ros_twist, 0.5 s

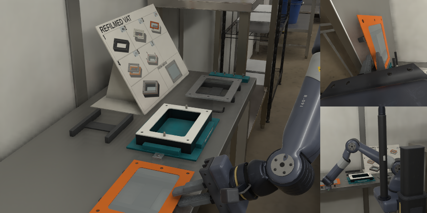R 420 512 888, 89 0 -46, 46 0 89, 16. Base. Camera 220 1150 1382, 33 -85 -40, -94 -35 -1

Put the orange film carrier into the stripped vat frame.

twist: {linear: {x: 0.013, y: 0.001, z: -0.007}, angular: {x: 0.00, y: 0.00, z: 0.00}}
gripper: {position: 0.016}
cmd_vel: {linear: {x: 0.000, y: 0.000}, angular: {z: 0.000}}
